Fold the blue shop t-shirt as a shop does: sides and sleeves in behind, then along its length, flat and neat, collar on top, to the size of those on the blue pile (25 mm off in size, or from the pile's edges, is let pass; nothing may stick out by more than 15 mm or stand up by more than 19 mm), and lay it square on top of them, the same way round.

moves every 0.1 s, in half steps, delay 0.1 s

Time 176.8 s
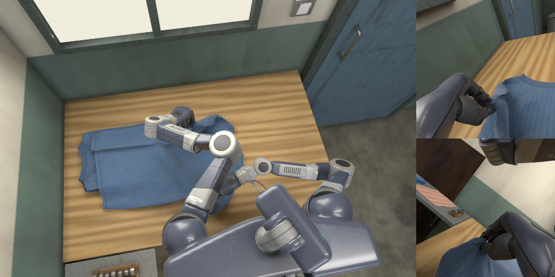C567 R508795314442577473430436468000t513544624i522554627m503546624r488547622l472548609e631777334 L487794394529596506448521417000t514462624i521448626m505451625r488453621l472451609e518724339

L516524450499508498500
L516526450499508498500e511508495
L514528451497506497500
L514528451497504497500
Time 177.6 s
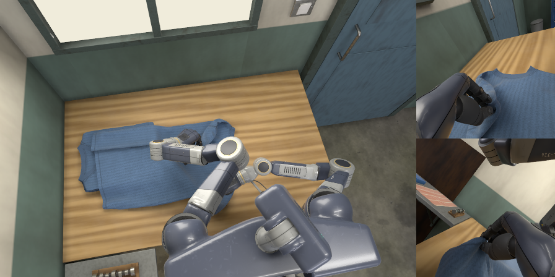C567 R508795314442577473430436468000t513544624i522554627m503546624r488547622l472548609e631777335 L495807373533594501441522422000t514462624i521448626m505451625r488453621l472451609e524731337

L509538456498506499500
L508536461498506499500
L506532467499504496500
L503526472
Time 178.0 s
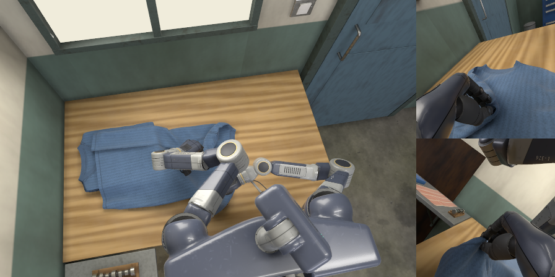C567 R508795314442577473430436468000t513544624i522554627m503546624r488547622l472548609e631777335 L497815364535594499439522424000t514462624i521448626m505451625r488453621l472451609e524737336

L503520479499502498500
L502512485
L502508491e496502501
Le495496503
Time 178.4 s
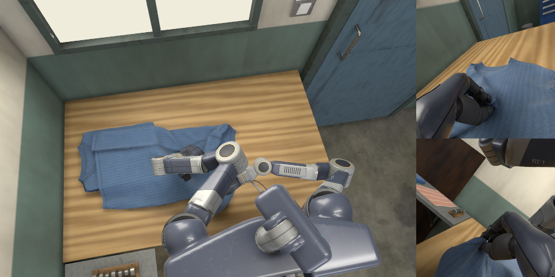C567 R508795314442577473430436468000t513544624i522554627m503546624r488547622l472548609e631777335 L498819360536593498438523425000t514462624i521448626m505451625r488453621l472451609e524741336

hold
hold
L499498498
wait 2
L499498498
L500496500
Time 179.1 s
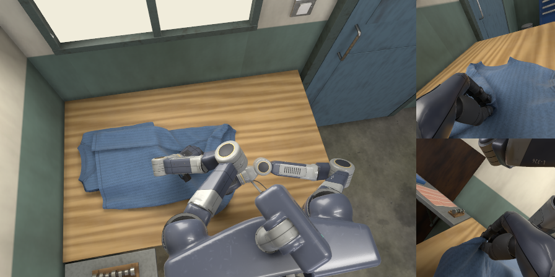C567 R508795314442577473430436468000t513544624i522554627m503546624r488547622l472548609e631777335 L498819360536593498438522425000t514462624i521448626m505451625r488453621l472451609e523740337

L503492503
L504488507
L505484511
L508478516
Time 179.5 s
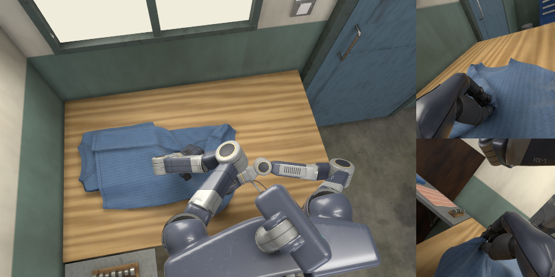C567 R508795314442577473430436468000t513544624i522554627m503546624r488547622l472548609e631777335 L498818361536593498438522425000t514462624i521448626m505451625r488453621l472451609e524738336

L512474522
L513472528
L516474531
L517474533
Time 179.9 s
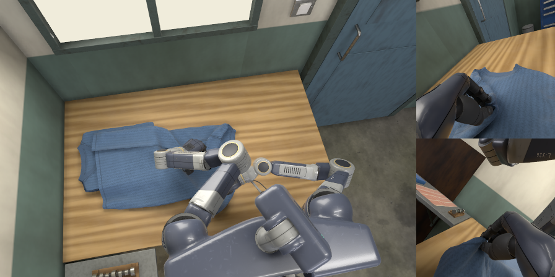C567 R508795314442577473430436468000t513544624i522554627m503546624r488547622l472548609e631777335 L500813366536593498438522425000t514462624i521448626m505451625r488453621l472451609e526735335

L518476537e507478496
L521478540e505478497
L521480542e505480497
L516486531
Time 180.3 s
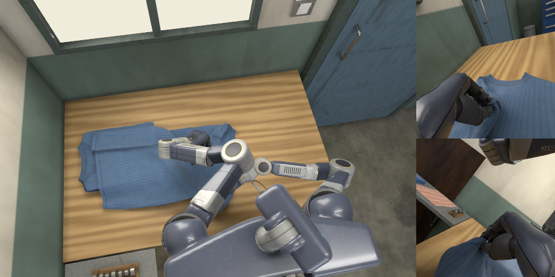C567 R508795314442577473430436468000t513544624i522554627m503546624r488547622l472548609e631777334 L505807376536593498438522425000t514462624i521448626m505451625r488453621l472451609e528730334

L508494514
L500510492
L493524473
L490534463
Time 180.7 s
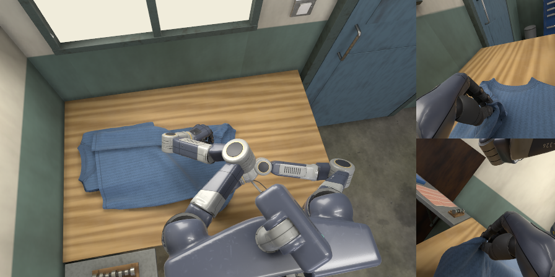C567 R508795314442577473430436468000t513544624i522554627m503546624r488547622l472548609e631777334 L507808378536593498438522425000t514462624i521448626m505451625r488453621l472451609e529731334

L490536461
L490534468
L491528473e493518504
L492522477e493514504
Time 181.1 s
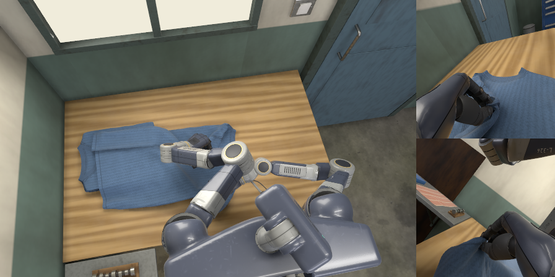C567 R508795314442577473430436468000t513544624i522554627m503546624r488547622l472548609e631777334 L505815371536593498438522425000t514462624i521448626m505451625r488453621l472451609e528735334

L493518481e493512504
L495512489
L496506493
hold
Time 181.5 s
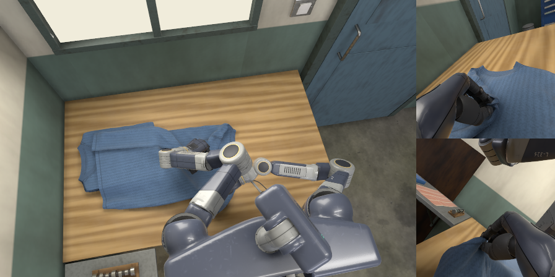C567 R508795314442577473430436468000t513544624i522554627m503546624r488547622l472548609e631777334 L504819367536593498438523425000t514462624i521448626m505451625r488453621l472451609e527738335

hold
L499500498
hold
hold
hold
L499500498
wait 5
L498496501
L499490504
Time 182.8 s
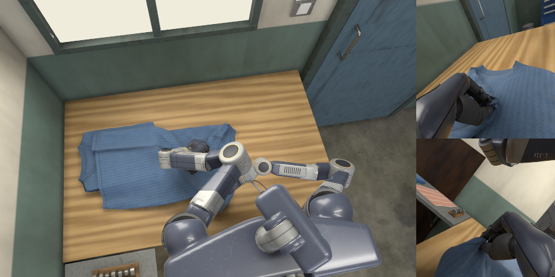C567 R508795314442577473430436468000t513544624i522554627m503546624r488547622l472548609e631777334 L503819367536593498438522425000t514462624i521448626m505451625r488453621l472451609e527738335

L499480513501498502500
L499472519501496502500
L498462525501494502500
L496454532501492502500e506468498
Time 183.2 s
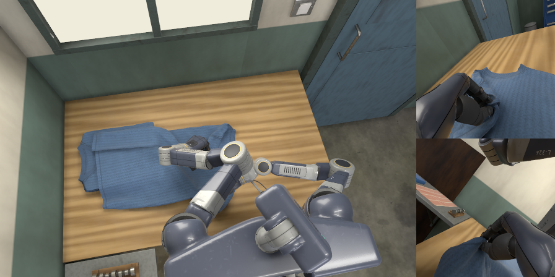C567 R508795314442577473430436468000t513544624i522554627m503546624r488547622l472548609e631777334 L503813372535594499440522423000t514462624i521448626m505451625r488453621l472451609e528734334

L494450541503492503500e500462500
L493450545503492503500
L494452547501492504500
L492454548501492504500
